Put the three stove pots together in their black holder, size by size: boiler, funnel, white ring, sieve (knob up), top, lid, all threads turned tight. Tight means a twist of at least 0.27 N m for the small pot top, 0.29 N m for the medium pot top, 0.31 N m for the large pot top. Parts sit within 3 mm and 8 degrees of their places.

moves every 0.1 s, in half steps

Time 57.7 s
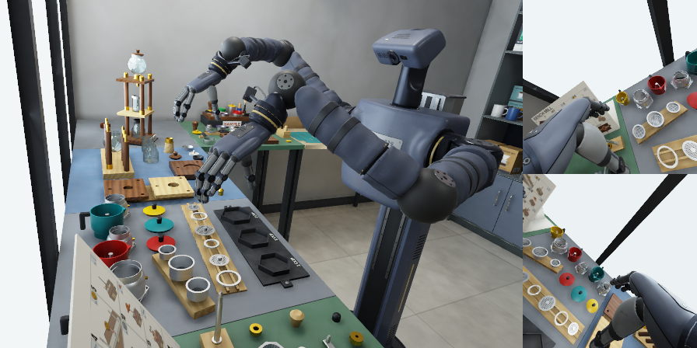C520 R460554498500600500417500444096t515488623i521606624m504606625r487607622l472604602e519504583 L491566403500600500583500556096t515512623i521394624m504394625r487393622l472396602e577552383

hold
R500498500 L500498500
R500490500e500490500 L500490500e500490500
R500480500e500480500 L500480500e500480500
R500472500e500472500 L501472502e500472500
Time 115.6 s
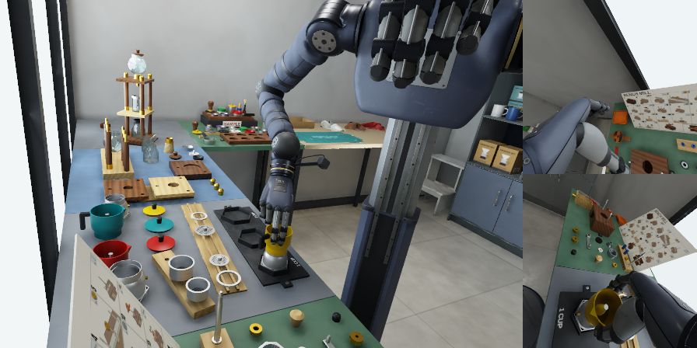C520 R523607438500600500488500401065t515506624i523586626m506587626r490543556l478542551e511534537 L530500324500600500549500587096t515512623i521394624m504394625r487393622l472396602e616486343

R500500500t500490500i500511500m500511500r500499502l500500502
Rt500492500m500508500r500498506l500499503
Rt500496500i500505500m500503500r500498504
Ri500498500r500498507l501498505
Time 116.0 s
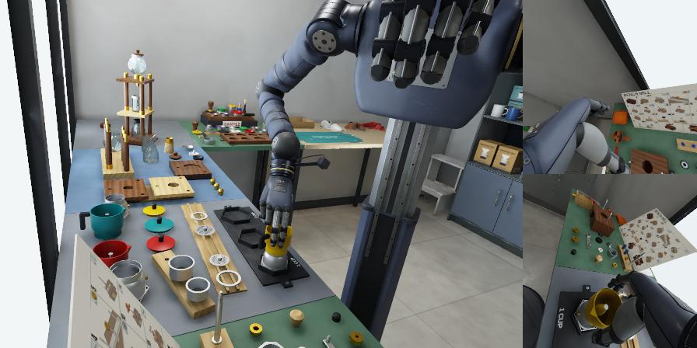C520 R523607438500600500488500401082t515498624i523596626m506595626r490541560l478541554e511534537 L530500324500600500549500587096t515512623i521394624m504394625r487393622l472396602e616486343

Rt500502500l501499503
Rr500499505l500500503
Rl500500502
hold
hold
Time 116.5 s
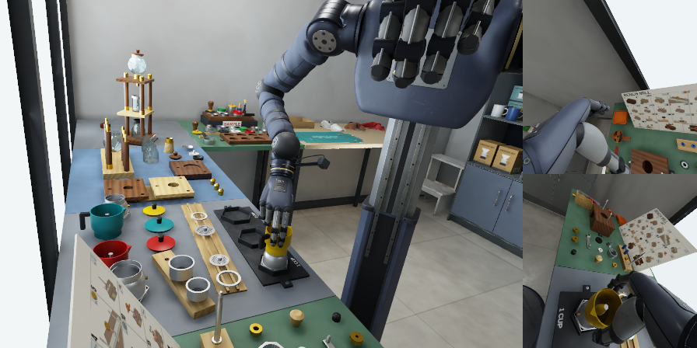C520 R523607438500600500488500401078t515500624i523593626m506594626r490540566l478540558e511534537 L530500324500600500549500587096t515512623i521394624m504394625r487393622l472396602e616486343

R501494502l501500501
R501488502500494500500
R501478502500460500500e431464486
R502472499500420500500e376438458
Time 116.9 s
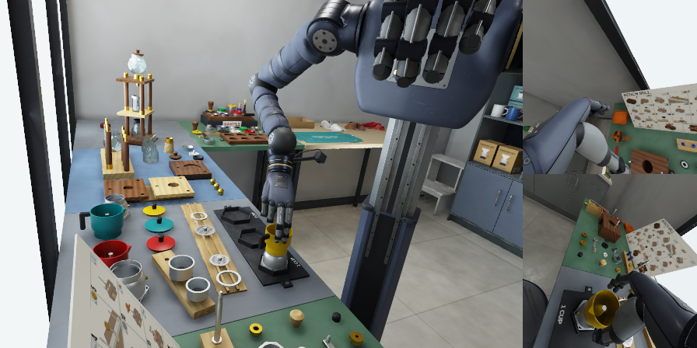C520 R524604438500600500509500400078t515500624i523593626m506594626r490540566l479540559e504531536 L531500324500600500549500587096t515512623i521394624m504394625r487393622l472396602e616486343

R501476497500408500500e354424430
R497486499499416498500e374428416
R497494502502422499500e406444421
R497496502502424499500
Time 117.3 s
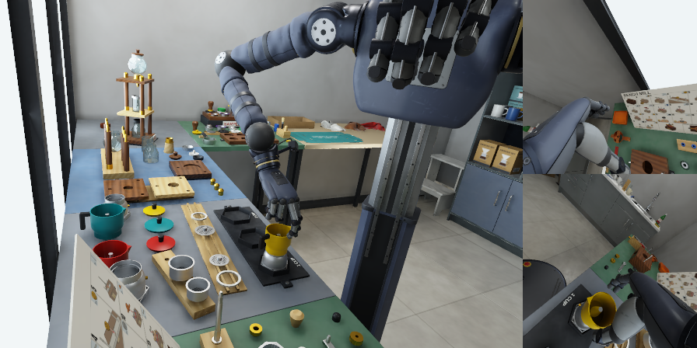C520 R523601438499600500566501425078t515500624i523593626m506594626r490540566l479540559e478517520 L530501324500600500549500587096t515512623i521394624m504394625r487393622l472396602e616486343

R499498503500424500500
R501498502499418498500
R503500501501406497500
R502500499502398499500
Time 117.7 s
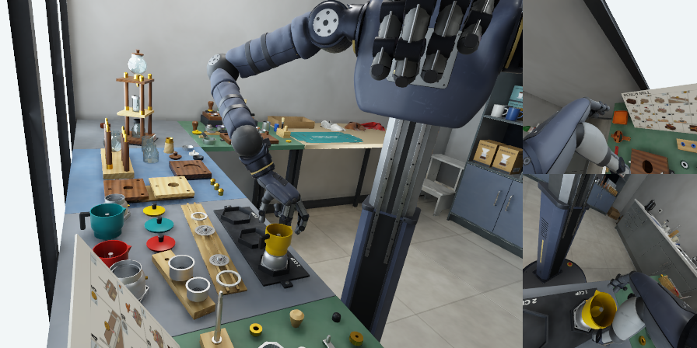C520 R523601438500600500598500480078t515500624i523593626m506594626r490540566l479540559e474520509 L530500324500600500549500587096t515512623i521394624m504394625r487393622l472396602e616486343

R501500497502394499500
R501498497500394500500
R502498499500394500500
R503500501501394502500
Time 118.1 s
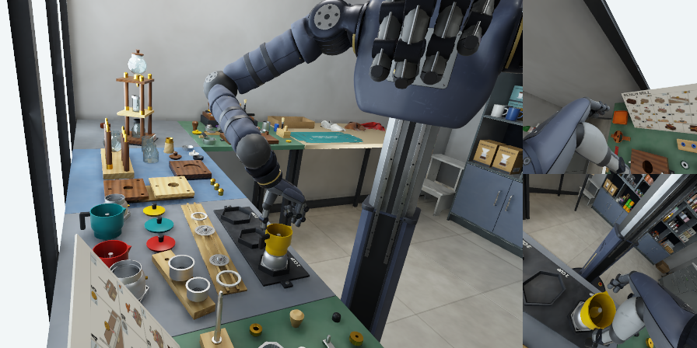C520 R524601438501600499588500547078t515500624i523593626m506594626r490540566l479540559e475531493 L530500324500600500549500587096t515512623i521394624m504394625r487393622l472396602e616486343

R500502500501394502500
R499500498501394502500e511522416
R501500497501394502500e503504411
R501508497499414503500e493486418
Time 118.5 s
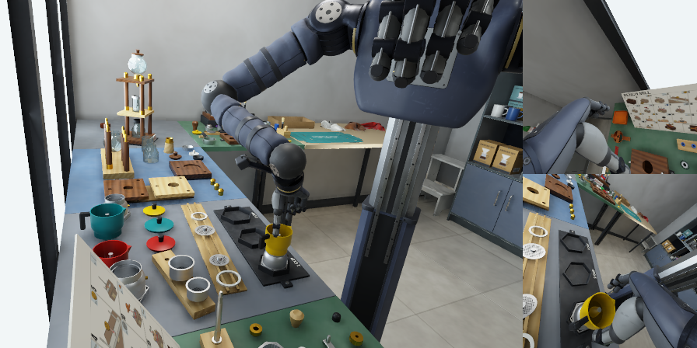C520 R524601438501600500520500598078t515500624i523593626m506594626r490540566l479540559e476535474 L530500324500600500549500587096t515512623i521394624m504394625r487393622l472396602e616485343

R499522498499456503500e494488448
R498530501e502500482
R501528502
R501520502
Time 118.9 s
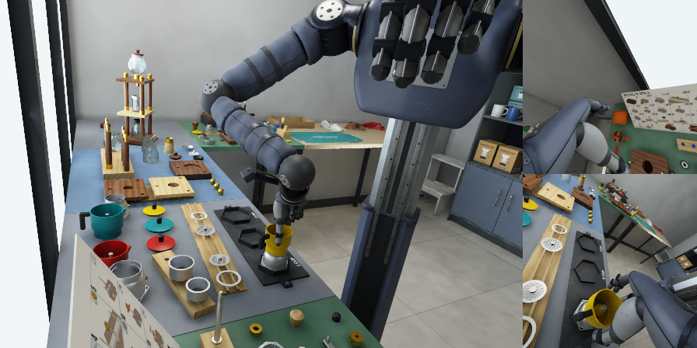C520 R523607438500600500509500600078t515500624i523593626m506594626r490540566l479540559e476534468 L530500324500600500549500587096t515512623i521394624m504394625r487393622l472396602e616486343

hold
hold
hold
hold
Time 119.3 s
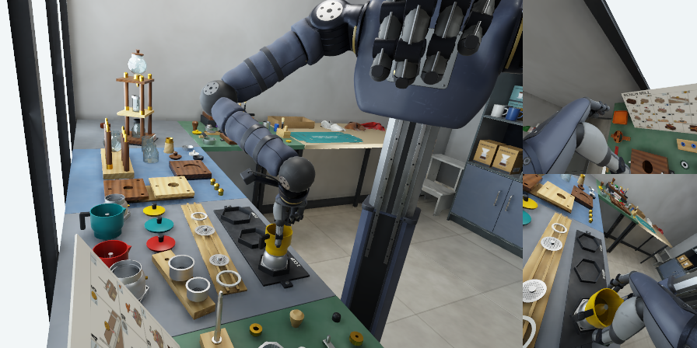C520 R523607438500600500509500600078t515500624i523593626m506594626r490540566l479540559e477534468 L530500324500600500549500587096t515512623i521394624m504394625r487393622l472396602e616486343

R499500498t500503500i500499500m500497500
Rt500512500i500490500m500489500
R501500497m500488500
R502500499500508500500t500511500i500490500m500488500
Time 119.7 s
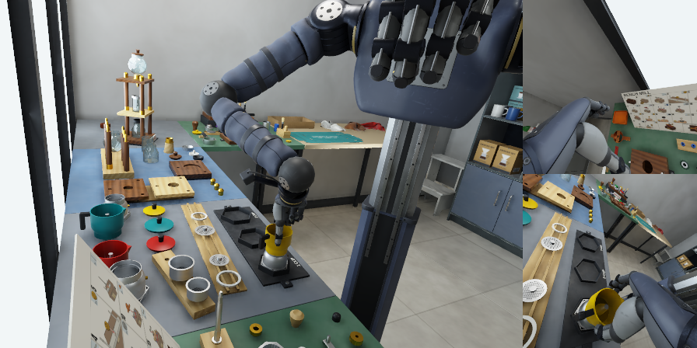C520 R523608438500600500509500600062t515508625i524586626m506585626r490540566l479540559e477534468 L530500324500600500549500587096t515512623i521394624m504394625r487393622l472396602e616486343

R502500499500544500500t499500500i500502500m500499500
R500500500500584500500t501515499i499495500m500493498r500501498l500500499
R500500500500602500500t502531495i499488499m500486496r500500497l500500497
R498500501500604500500t504540491i499481498m500480495
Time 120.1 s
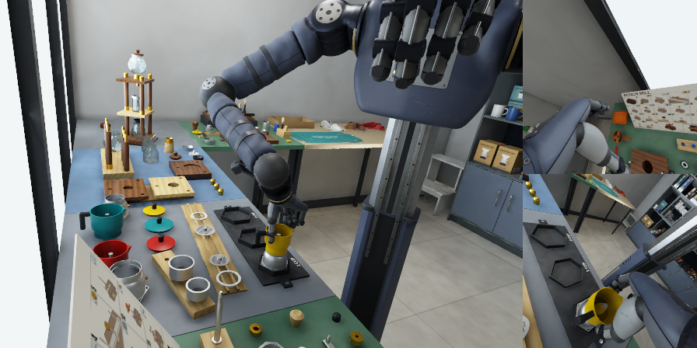C520 R524608437500600500565500576059t514511624i524585626m506584625r490540564l478540557e475533477 L530500324500600500549500587096t515512623i521394624m504394625r487393622l472396602e616486343

R499500503499606498500r500500497
R499500503499606498500t505541490i498479497m499478495r500500497l501501498
R501500504500606500500l501501498
R502500503500606500500t506541489r500500497l501501498
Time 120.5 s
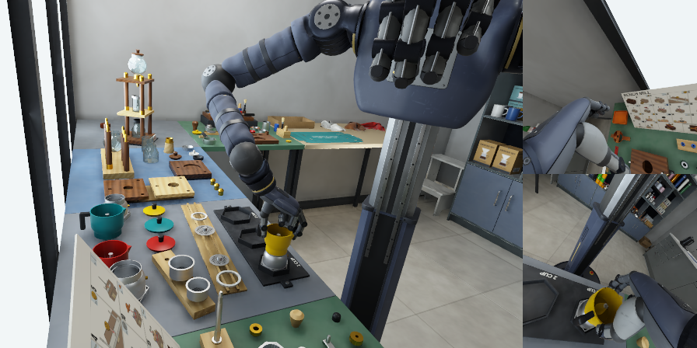C520 R523608438499600501600501507058t514511625i524584626m506583625r490540561l479541555e473527495 L530500324500600500549500587096t515512623i521394624m504394625r487393622l472396602e616486343

R502500503499606498500
R501502504499604498500r500501497l500500498
R502500503500590500500
R504500502500576500500e519488553
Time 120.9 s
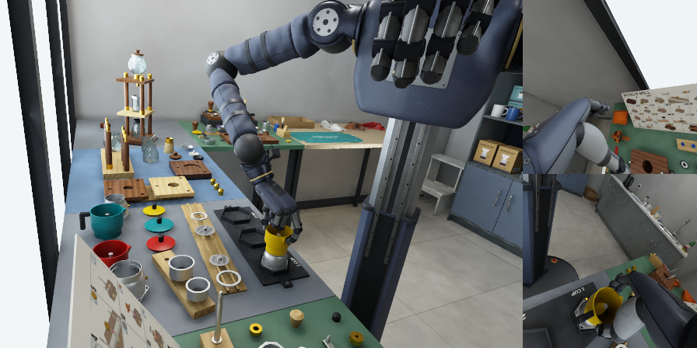C520 R523608438500600501580501440058t515511625i524585625m505583625r490541558l478541553e473518509 L530500324500600500549500587096t515512623i521394624m504394625r487393622l472396602e616486343

R504500502497572499500r500501498l500501498e535506559
R505500504497570499500
R507500503499570498500
R507500500500572500500r500502499e601554582
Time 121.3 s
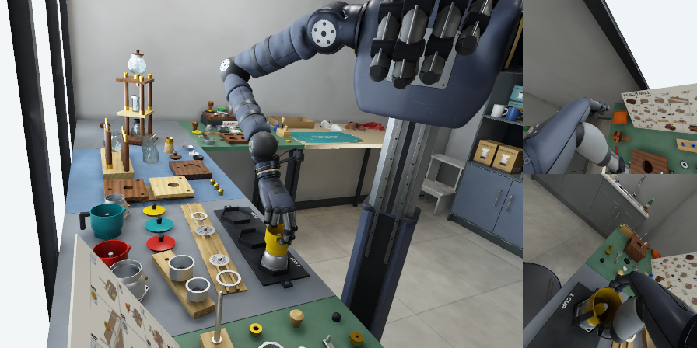C520 R523608438501600500539500408058t515511625i524584625m505583625r490541556l478542551e482521522 L530500324500600500549500587096t515512623i521394624m504394625r487393622l472396602e616486343

R506500498498584501500
R501502502498592501500e666570579
R501502504499564503500
R501500502501526502500e545516513
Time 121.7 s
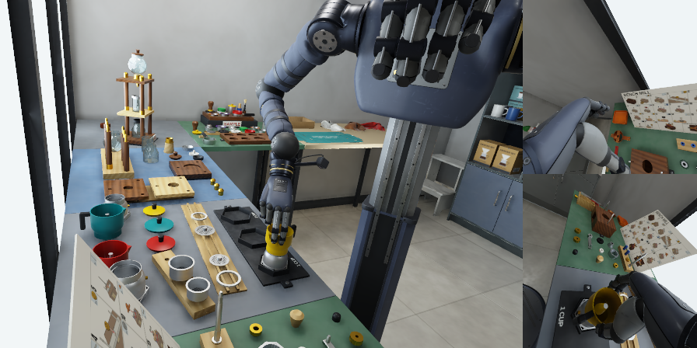C520 R524608438500600500488500401058t514511624i524584625m505583625r490543556l478542551e510534537 L531500324500600500549500587096t515512623i521394624m504394625r487393622l472396602e616486343

hold
R499502498500500500500
hold
hold
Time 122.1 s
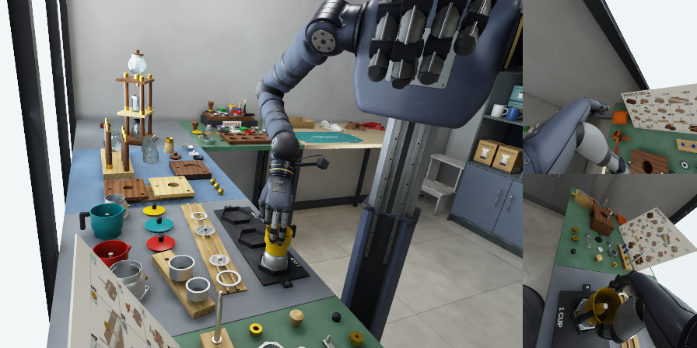C520 R523608438500600500488500401058t515510624i524584625m505583625r490543556l478542551e511534537 L530500324500600500549500587096t515512623i521394624m504394625r487393622l472396602e616486343

Rt505534492i499484498m500483496
Rt502513499i499494500m500493499
Rt500499500i500501500m500501500
Rt500498500i500502500m500502500
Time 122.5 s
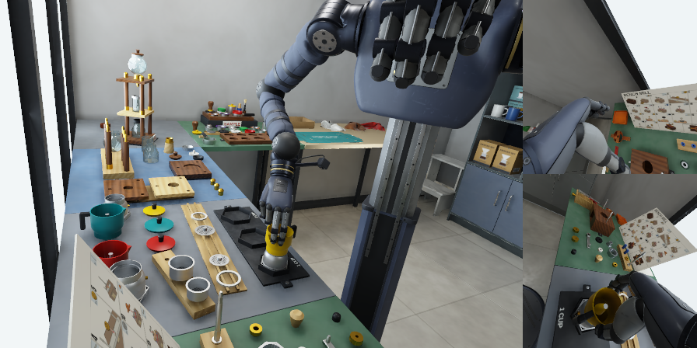C520 R523608438500600500488500401060t515509624i523585626m505584625r490543556l478542551e511534537 L530500324500600500549500587096t515512623i521394624m504394625r487393622l472396602e616486343

Rt500497500i500503500m500503500
Rt500497500i500504500m500504500
Rt500489499i500511500m500511500r500499502l500499501
Rt500492500i500508500m501510500r500498506l501498505
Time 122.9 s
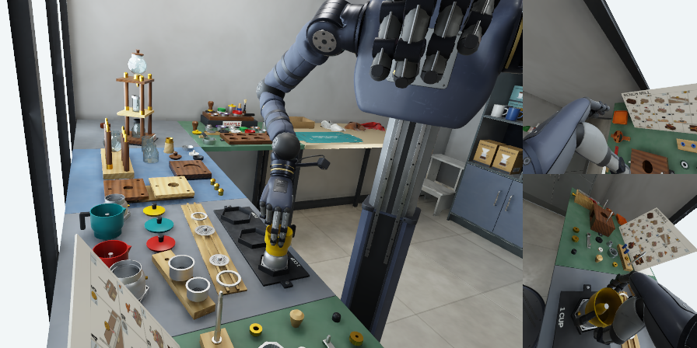C520 R524608438500600500488500401077t515501624i524594626m505592625r490542557l478541551e511534537 L530500324500600500549500587096t515512623i521394624m504394625r487393622l472396602e616486343

Rt500495500i500503500m501505500r500499505l500498504
Ri500498500m501499500r500499503l501498504
Rt500502500r500498504l500499504
hold
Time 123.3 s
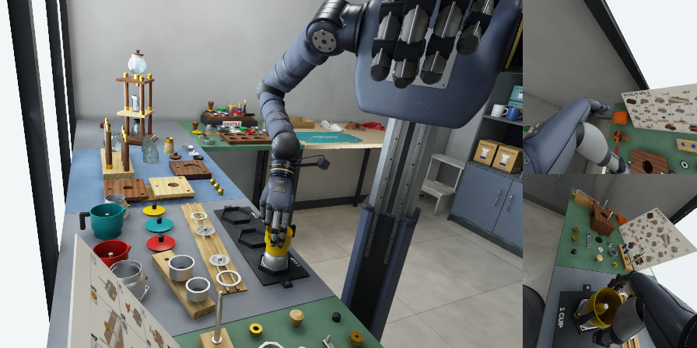C520 R523608438500600500488500401080t515499624i524594626m506594625r490541562l479539556e511534537 L530500324500600500549500587096t515512623i521394624m504394625r487393622l472396602e616486343

R500498500
R500494500r500500502l501500502
R500488500500496500500
R500478500500460500500r500501501e435468486
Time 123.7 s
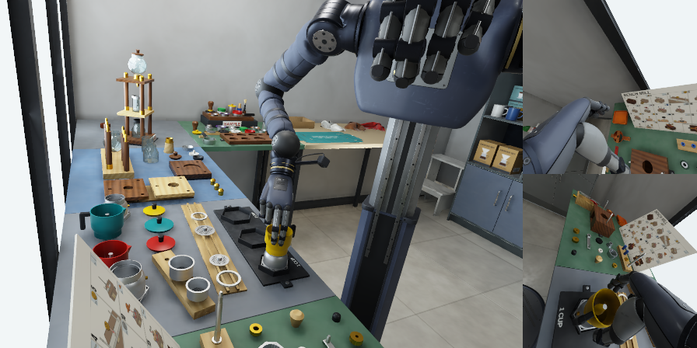C520 R524606438500600500492500400078t515500624i524594626m506594625r490540565l479539560e510533537 L530500324500600500549500587096t515512623i521394624m504394625r487393622l472396602e616486343

R502470499500420500500e375438461
R501476497500408500500e352426431
R499486498499414498500e368428415
R496492501502420499500e402444419
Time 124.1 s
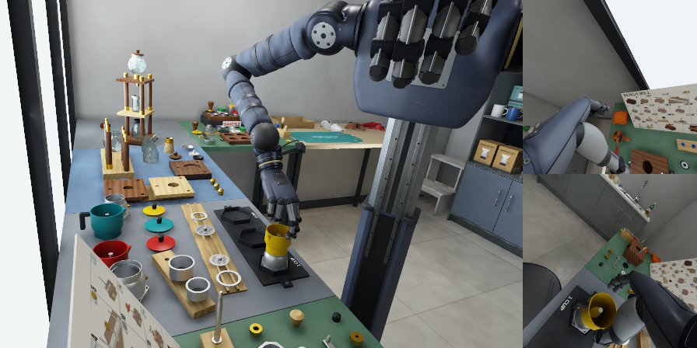C520 R524602438500600500554500416078t515500624i524594626m506594625r490540566l479539560e483520524 L530501324500600500549500587096t515512623i521394624m504394625r487393622l472396602e616486343

R497496502500424500500
R499498503500426500500
R501500502502420499500
R503500501501406497500
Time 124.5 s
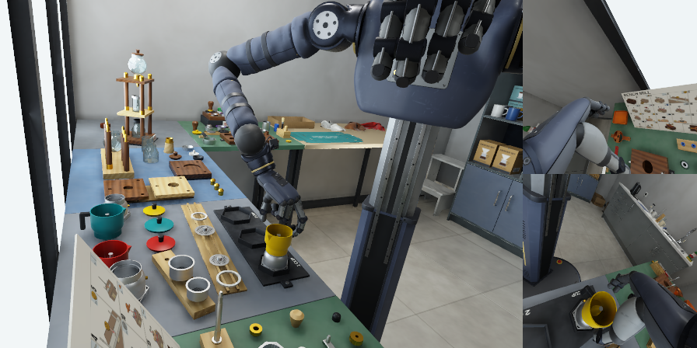C520 R523601438499600500592501461078t515500624i524594626m506594625r490540566l479539560e474518512 L530500324500600500549500587096t515512623i521394624m504394625r487393622l472396602e616486343

R502498499501396497500
R501498497500394500500
R501500497500394500500
R502500499501394502500
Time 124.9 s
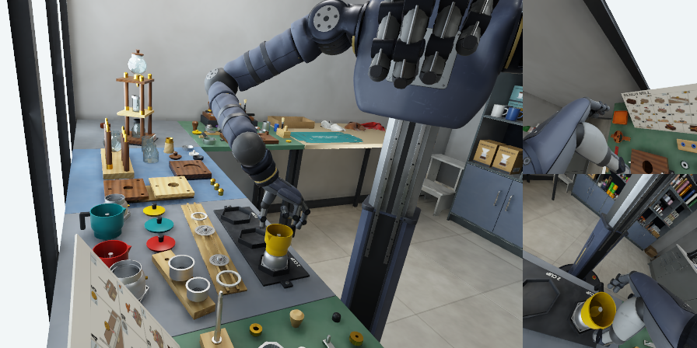C520 R523601438501600499593500538078t515500624i524594626m506594625r490540566l479539560e475529497 L530500324500600500549500587096t515512623i521394624m504394625r487393622l472396602e616486343

R501500502501394502500
R500500500501394502500e507526411
R499502498501394502500
R499500498501394502500e505508415
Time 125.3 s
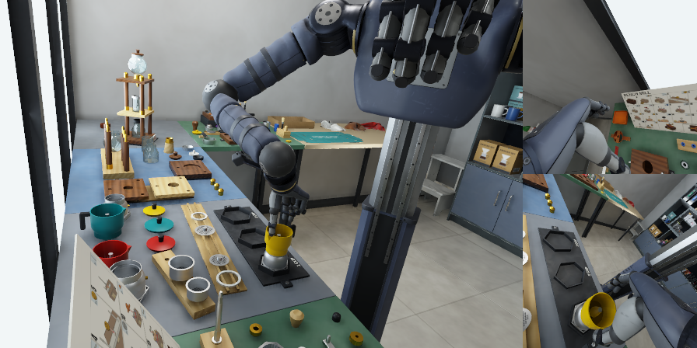C520 R523601438501600500538500593078t515500624i524594626m506594625r490540566l479539560e476535479 L530500324500600500549500587096t515512623i521394624m504394625r487393622l472396602e616485343

R502506499501414502500e497490420
R500522500499456503500e496486447
R498532501
R501528502500500500500
